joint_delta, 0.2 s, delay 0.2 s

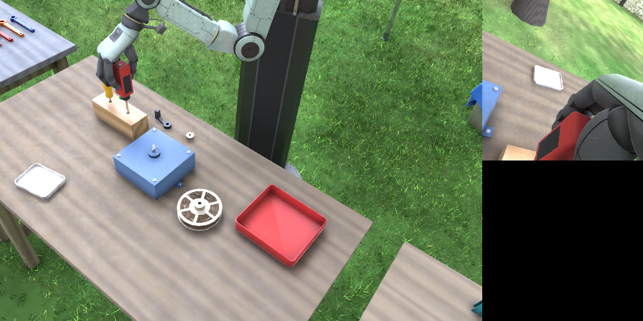R joints 68 6 118 18 -92 -21, 335 -413 205, 2 5 -100, 76 -65 -2, 35, tips 9 28 147, 31 79 150, 8 84 149, -14 52 67. Torso joints 783. Camera 1288 113 1021, -67 -10 -74, -22 97 7

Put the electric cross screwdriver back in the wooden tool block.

R500485477498539487485t504535489i498486495m499482494r501499500
